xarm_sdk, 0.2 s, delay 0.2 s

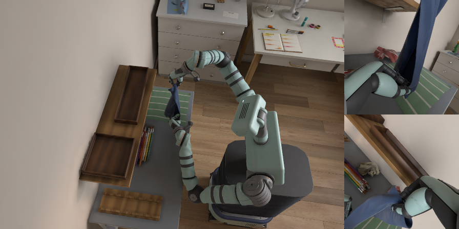R 571 -220 1106, 2 3 -100, 100 6 2, 0, tips 14 28 105, 17 40 105, 4 37 105. L 535 -172 876, -28 -80 -53, -94 33 0, 0, tips 14 -33 106, 21 -41 105, 6 -37 105. Base. Camera 523 629 2111, 3 -55 -83, -99 -12 4
right.set_servo_cartesian([571.4, -220.5, 1106.1, 178.9, -1.6, 93.7])
right.set_gripper_position(0)
right.move_thumb(13.9, 27.9, 104.6)
right.move_index(17.3, 40.5, 104.9)
right.move_middle(4.2, 37.5, 105.2)
left.set_servo_cartesian([535.4, -172.2, 875.5, -180.0, -57.7, -109.2])
left.set_gripper_position(0)
left.move_thumb(14.5, -33.2, 105.5)
left.move_index(21.5, -40.8, 105.1)
left.move_middle(5.6, -37.3, 104.8)
base.move(0.0, 0.0, 0.0)

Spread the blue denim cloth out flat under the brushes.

right.set_servo_cartesian([571.3, -218.6, 1096.5, 178.9, -1.6, 93.7])
right.move_thumb(15.1, 46.7, 97.6)
right.move_index(16.1, 27.4, 98.6)
right.move_middle(4.2, 31.5, 101.8)
left.set_servo_cartesian([538.6, -131.3, 907.1, -179.8, -52.7, -107.6])
left.move_thumb(14.8, -54.0, 96.7)
left.move_index(16.5, -30.6, 100.3)
left.move_middle(4.0, -32.1, 102.1)
